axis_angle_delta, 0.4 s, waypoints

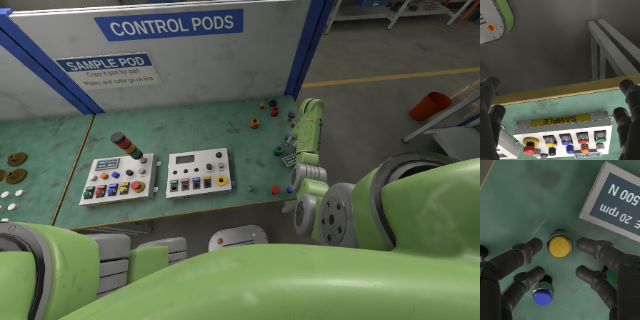R 528 -388 33, 0 0 -100, -61 79 0, 37, tips 19 -27 147, 18 26 146, -18 26 146, -18 -27 147. L 151 575 124, 31 -9 -95, 28 96 0, 126, tips 18 74 147, 18 -74 147, -18 -74 147, -18 74 147. Base. Head -10 62. Camera 95 -11 767, 46 -8 -88, -18 -98 0

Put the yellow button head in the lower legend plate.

right position: 0.0 0.0 0.0; gripper: 0.9; thumb: 0.0 0.8 -0.1; index: 0.0 -0.6 -0.1; middle: 0.0 -0.6 -0.1; ring: 0.0 0.8 -0.1
left position: 0.0 0.0 0.0
base: 0.0 0.0 0.0
